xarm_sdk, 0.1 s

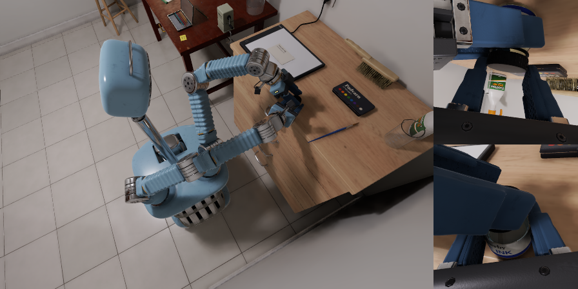R 129 580 31, -33 90 -29, 94 34 0, 50. L 129 576 74, 55 54 -64, -70 71 0, 43. Camera 458 109 745, -41 13 -90, 46 88 -8
right.set_servo_cartesian([128.8, 579.6, 30.5, -179.3, -73.0, 109.3])
right.set_gripper_position(450)
left.set_servo_cartesian([129.3, 576.2, 73.6, -179.6, 50.0, -134.9])
left.set_gripper_position(390)

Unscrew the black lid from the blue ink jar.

right.set_servo_cartesian([128.1, 579.4, 29.1, -179.6, -72.8, 109.7])
right.set_gripper_position(360)
left.set_servo_cartesian([130.4, 577.3, 72.9, -179.5, 50.0, -132.8])
left.set_gripper_position(503)
